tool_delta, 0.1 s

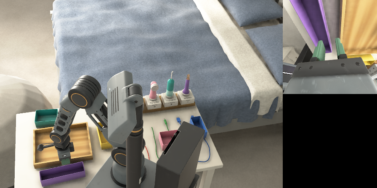R -323 1437 1024, 0 100 0, -29 0 96, 32. Base. Camera 2334, 2 70 72, 100 -3 0

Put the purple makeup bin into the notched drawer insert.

R491496518500500501500
